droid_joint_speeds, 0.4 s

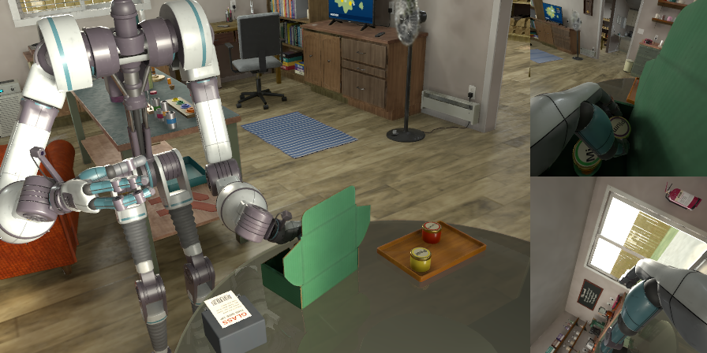R joints 25 33 -6 113 89 -28 50, 688 -171 486, 20 96 17, 97 -22 6, 119, tips 21 -14 152, 30 130 154, 6 130 155. L joints 21 1 -13 93 -53 -102 141, 636 310 64, 56 41 -72, 58 -81 0, 49, tips 22 -24 153, 30 -93 155, 6 -94 154. Torso joints 550. Camera 1587 -345 881, -81 40 -43, 48 88 -8

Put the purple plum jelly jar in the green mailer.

[0.00, 0.00, 0.00, -0.01, 0.00, 0.00, -0.01, 0.00, 0.000, 0.000, 0.000, 0.000, 0.000, 0.000, 0.000, 0.000, 0.000, -0.02, 0.00, 0.00, -0.08, 0.01, 0.05, 0.07, 0.72, 0.000, 0.000, 0.000, 0.000, 0.000, 0.000, 0.000, 0.000, 0.000, 0.002]
